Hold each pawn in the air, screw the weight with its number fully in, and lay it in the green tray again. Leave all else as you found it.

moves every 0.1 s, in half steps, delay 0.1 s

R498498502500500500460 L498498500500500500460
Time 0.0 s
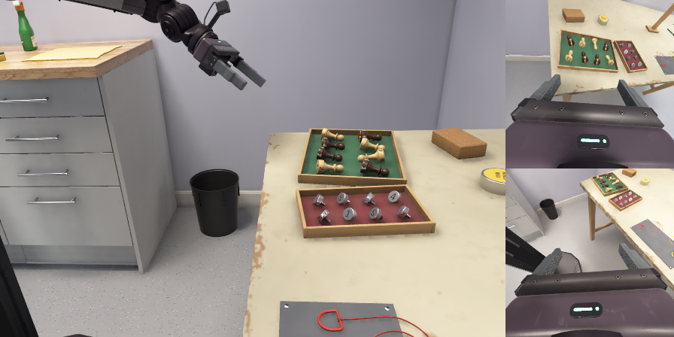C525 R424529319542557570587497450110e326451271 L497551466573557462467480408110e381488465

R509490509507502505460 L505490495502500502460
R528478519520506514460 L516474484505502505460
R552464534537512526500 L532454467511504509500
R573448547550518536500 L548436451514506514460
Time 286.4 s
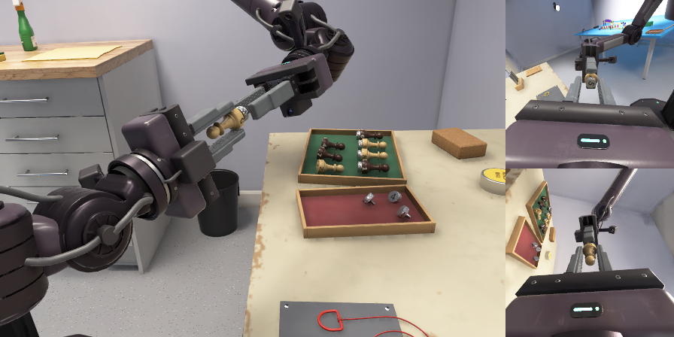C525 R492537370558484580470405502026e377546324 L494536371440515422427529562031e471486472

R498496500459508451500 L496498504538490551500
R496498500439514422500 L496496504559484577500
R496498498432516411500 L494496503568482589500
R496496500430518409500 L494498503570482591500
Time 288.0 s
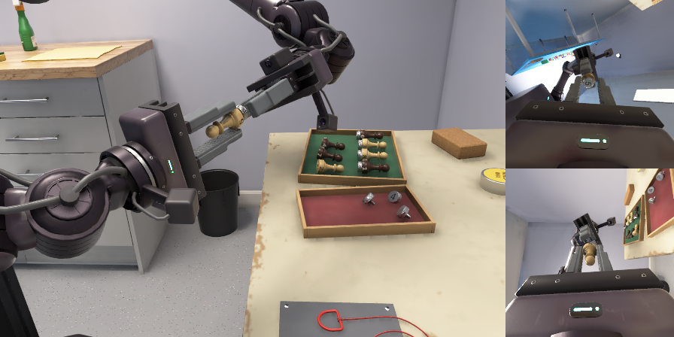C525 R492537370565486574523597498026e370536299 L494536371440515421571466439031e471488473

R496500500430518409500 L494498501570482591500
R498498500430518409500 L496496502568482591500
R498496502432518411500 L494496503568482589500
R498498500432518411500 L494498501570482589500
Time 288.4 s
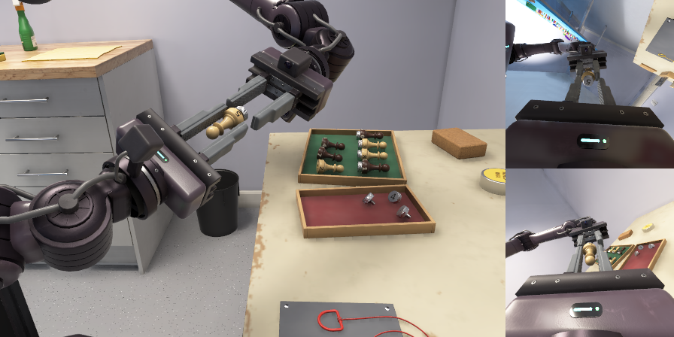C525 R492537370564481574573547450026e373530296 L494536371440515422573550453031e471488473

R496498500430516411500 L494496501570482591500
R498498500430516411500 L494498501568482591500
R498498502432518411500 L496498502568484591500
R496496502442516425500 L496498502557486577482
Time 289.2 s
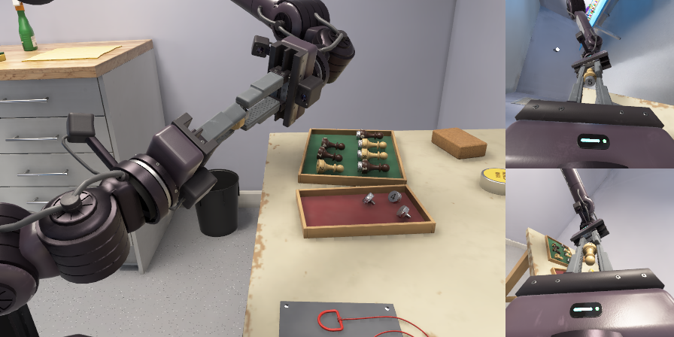C525 R492537369558479579545427448026e381519295 L494536371440516422487595529019e471488473

hold
R498500502511496513500 L496496502487502486500
R498500502539490549500 L494496501461508451500
R496500500561484578500 L494496499439516422500
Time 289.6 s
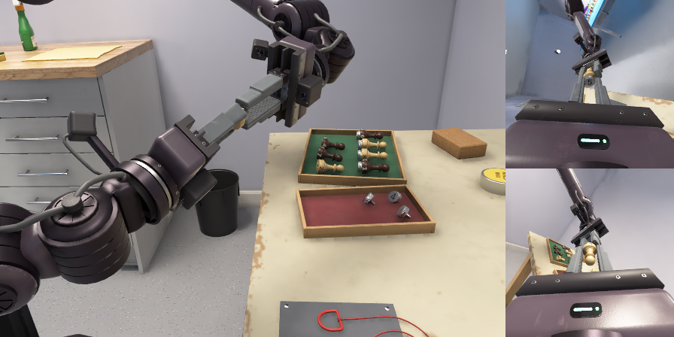C525 R492537370558479579552436444026e381520295 L494536371440515422496597522018e470488473

R496500500568484589500 L492496497432518411500
R496498500568482589500 L494498499430518409500
R496498502570482589500 L494498499430518409500
R496498504570482589500 L496498500430516409500
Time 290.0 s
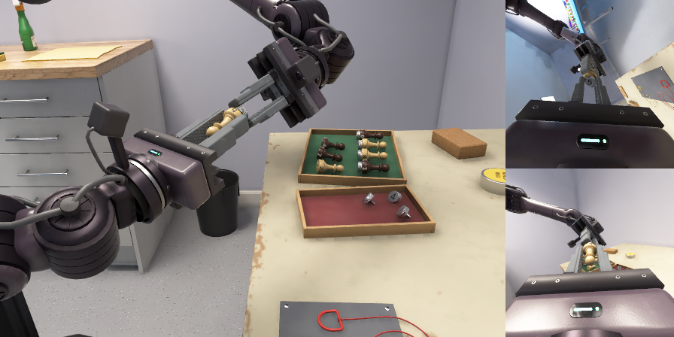C525 R492537369563479575578515439026e376527295 L494536371439515422558576470018e471488473

R496496504570482589500 L496498500430516409500
R496496504570482589500 L496496500432516409500
R496496504570482589500 L496498500432514409500
R496496504570482589500 L498498500430514407500
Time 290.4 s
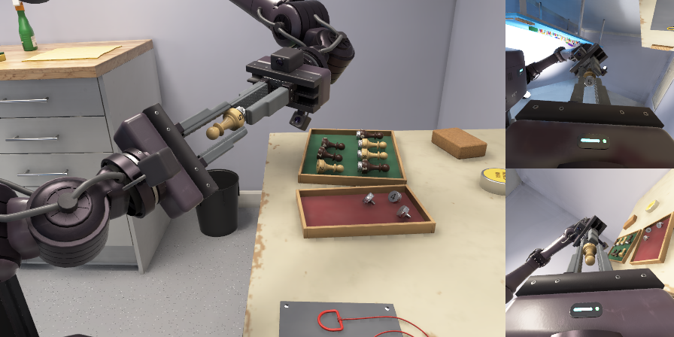C525 R492537369566484574547585477026e371534298 L493536371439515422579500438018e471488473

R496496504570482589500 L498498500430516407500
R495496505570482587500 L498498500432516409500
R495496505570480587500 L498498500432514409500
R495496505570480587500 L498498500430514409500
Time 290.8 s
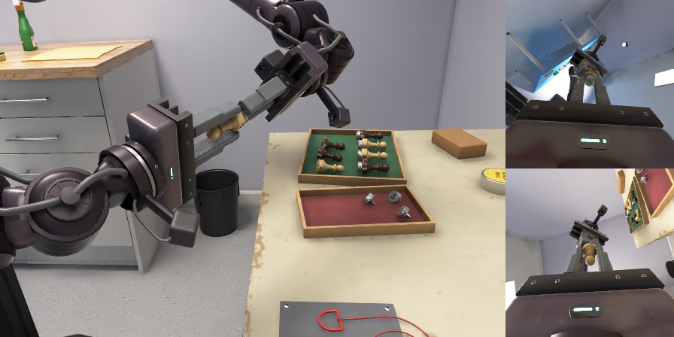C525 R492537369566489574481593531026e369539302 L493536371439515422543424452018e471488473

R495496505570480589500 L498498500430516409500
R495496505570480589500 L498498500430516407500
R495498505570480589500 L498498500430516407500
R495498505570480589500 L498498500432516409500
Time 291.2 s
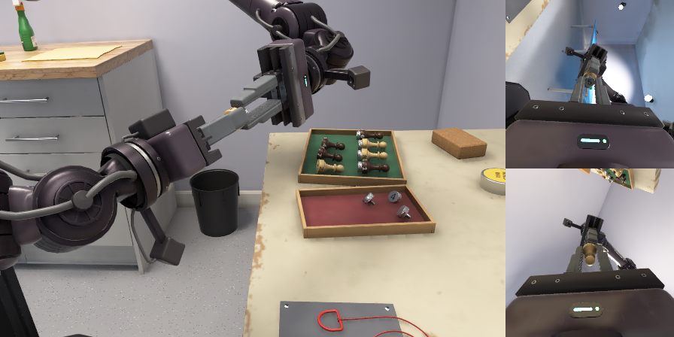C525 R492537369562491578428533561026e371542308 L493536371439515422475403501018e471487473

R495498505570480589500 L496496500432516409500
R495498505568480589500 L496496502430516409500e500506500
R495498505568480589500 L496496502430516409500
R495498505570482589500 L496494500430516409500
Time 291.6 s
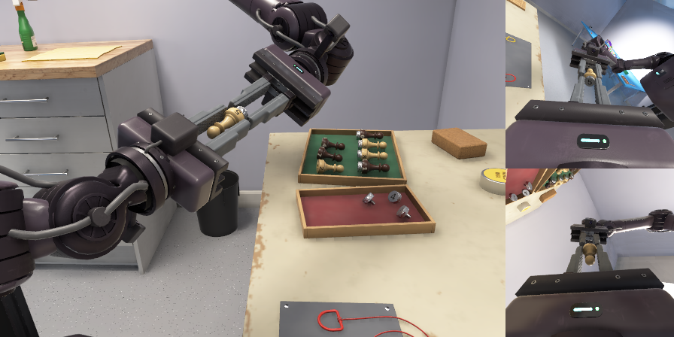C525 R492537369557489581426450545026e375544315 L493537371439515422426453548018e471487472

R496500504570482589500 L496496500432516409500
R498500504558484575500 L496496500441514423500
R498500504530492540500 L498496500469506458500
L496496502
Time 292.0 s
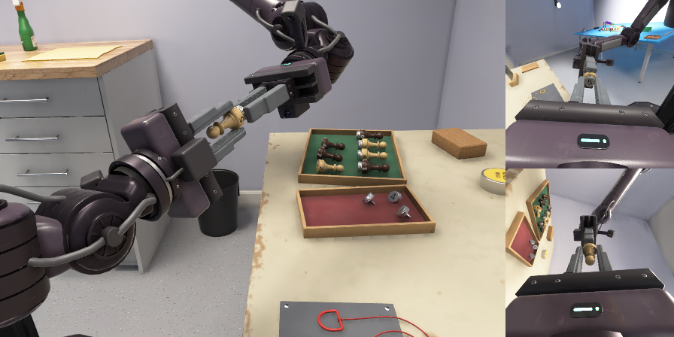C525 R492537369555484582468405503026e379544323 L493537370439515422426526562018e471487472

L496494502498500498500
hold
L496496500
hold
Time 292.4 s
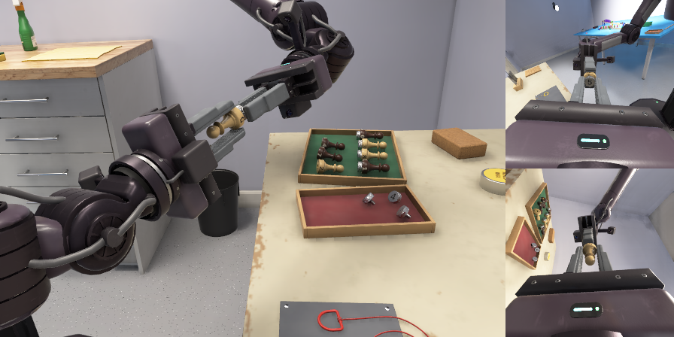C525 R492536369556484581469405502026e379545323 L493537371439515422427529562018e471487472

hold
L496494502500498500512
hold
hold
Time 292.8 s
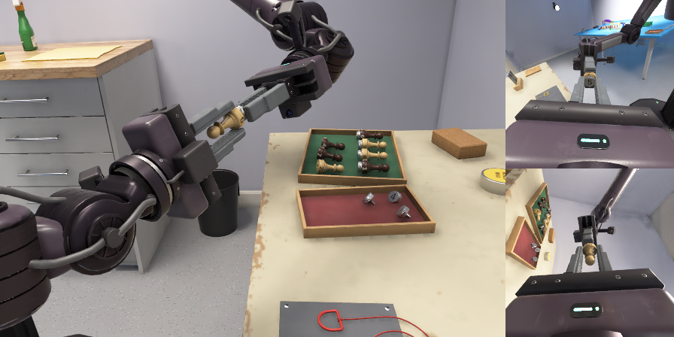C525 R492536369556484581469405502026e379545323 L493537371440516422427529562018e471487472

L496496500
hold
R498498500500500500500
R498496500489502487500 L494498503512496516500
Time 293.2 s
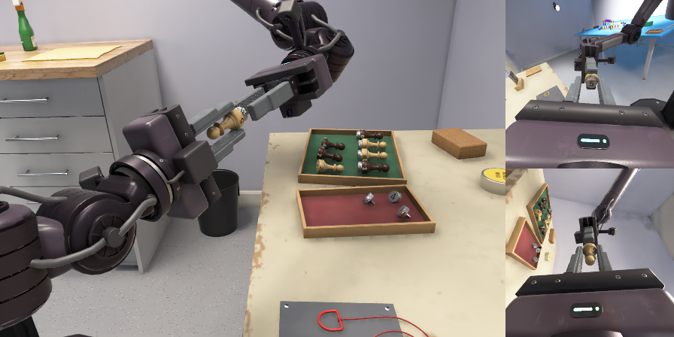C525 R492537370555484582470405502026e379545323 L494536370440515422427529562030e471487472

R498496500462510449500 L494498503538490551500
R496496500439516420500 L496496504559484577500
R496498500430518413500 L496496504568482589500
R496496500430518411500e487490458 L494496503570482591500
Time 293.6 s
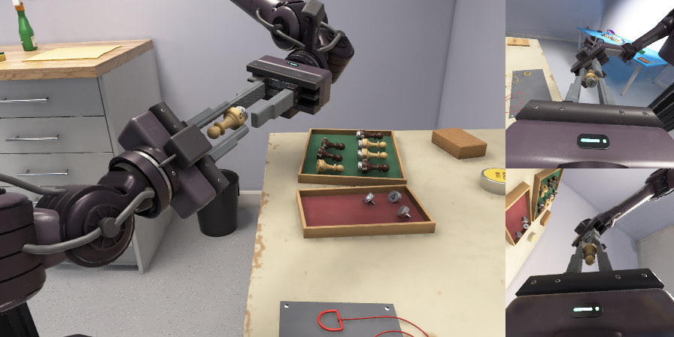C525 R492537370556487582436431534026e377544320 L494536370440515422421476556030e471487472

R496498500430516411500 L494498503568482591500
R496498500430518411500 L494498501568482591500
R496498502430518411500 L494496501568482589500
R496498502430518411500 L496496504570482589500
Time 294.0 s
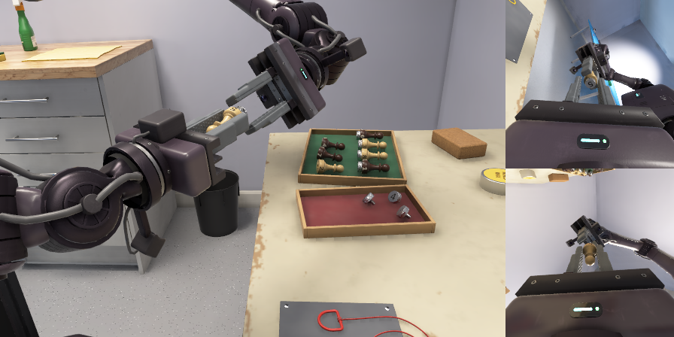C525 R492537370560492579421511561026e373543311 L494537370440515421458410515030e471487473

R496498500430518411500 L496496504570484591500
R498498500430518411500 L494498501568482591500
R498498500432516411500 L494498501568482589500
R496498500432516411500 L496496504570482589500
